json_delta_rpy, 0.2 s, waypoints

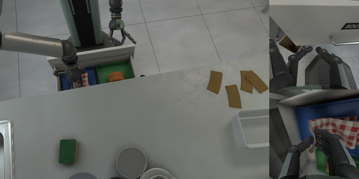R 459 -80 672, 43 -1 -90, -90 -1 -43, 2, tips 0 -9 145, 23 9 147, 0 11 147, -23 8 146. L 203 181 645, 76 -10 -64, -13 -99 0, 8, tips 0 14 145, 23 -103 129, 0 -12 146, -23 -103 129. Base. Camera 927 49 1786, -34 14 -93, 21 98 7

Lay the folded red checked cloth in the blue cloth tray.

{"right": {"position": {"x": 21.5, "y": 0.3, "z": -21.5}, "rotation": {"roll": -0.2, "pitch": -4.9, "yaw": 0.1}, "grip": 0.00, "thumb": {"thumb_x": 0.0, "thumb_y": 1.7, "thumb_z": -0.9}, "index": {"index_x": 0.0, "index_y": -0.3, "index_z": 0.0}, "middle": {"middle_x": 0.0, "middle_y": -2.6, "middle_z": -1.0}, "ring": {"ring_x": 0.0, "ring_y": -0.1, "ring_z": 0.0}}, "left": {"position": {"x": 0.5, "y": 0.2, "z": 0.0}, "rotation": {"roll": -0.1, "pitch": -0.4, "yaw": -0.2}, "thumb": {"thumb_x": 0.0, "thumb_y": 0.8, "thumb_z": -0.6}, "index": {"index_x": 0.0, "index_y": -0.1, "index_z": -0.3}, "middle": {"middle_x": 0.0, "middle_y": -0.4, "middle_z": 0.6}, "ring": {"ring_x": 0.0, "ring_y": -0.3, "ring_z": -0.3}}, "base": {"forward": -0.2, "left": 0.4, "turn_left": 0.0}}
